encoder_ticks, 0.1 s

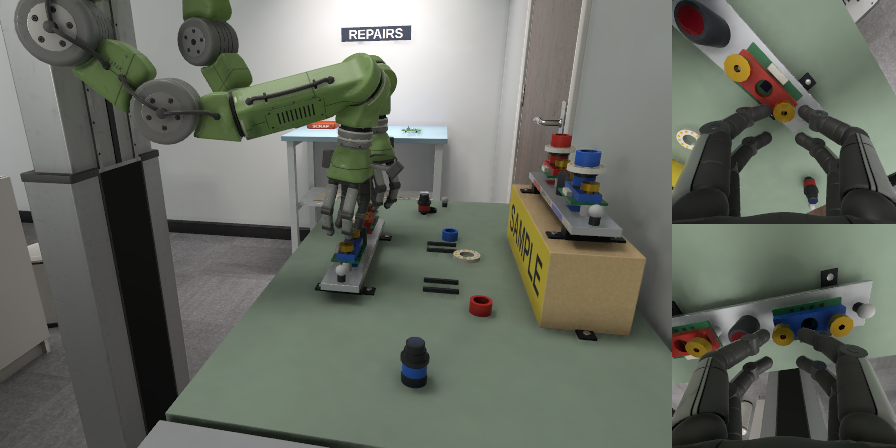R joints -21 -11 47 68 129 140 -114, 423 -50 87, -12 1 -99, -15 -99 1, 29, tips 18 -23 147, 18 22 147, -18 22 146, -18 -22 147. L joints -11 -8 29 88 127 137 94, 451 129 85, 2 1 -100, -70 71 0, 30, tips 18 23 147, 18 -23 146, -18 -22 147, -18 22 147. Torso joints 820. Base. Camera 589 -826 366, -22 92 -33, 97 22 -2
1807,1918,2579,2818,3517,3645,756,29,18,-23,147,18,22,147,-18,22,146,-18,-22,147,1920,1960,2373,3045,3491,3611,3112,30,18,23,147,18,-23,146,-18,-22,147,-18,22,147,820,0,0,2048

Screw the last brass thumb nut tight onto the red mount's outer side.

1794,1893,2644,2758,3495,3623,450,24,18,-19,147,18,18,147,-18,19,146,-18,-18,147,1932,1970,2335,3082,3480,3641,3395,30,18,23,146,18,-23,146,-18,-22,147,-18,22,147,820,0,0,2048
